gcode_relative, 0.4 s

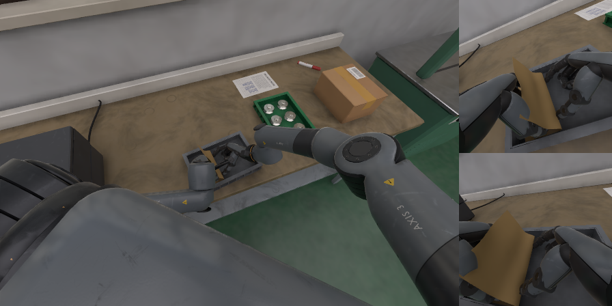R 433 211 846, -57 44 -69, 70 70 -12, 51, tips 17 0 124, 28 92 125, 6 43 74, -13 40 67. L 375 223 861, 13 -24 -96, -50 -85 14, 31, tips 17 -14 123, 26 -79 125, 6 -44 75, -13 -40 67. Camera 112 28 1544, 47 21 -86, 41 -91 0

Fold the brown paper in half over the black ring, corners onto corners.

T1 G91 G1 X0.0 Y0.0 Z0.0 A0.0 B0.0 C0.0 S51.1
T2 G91 G1 X0.2 Y0.1 Z0.9
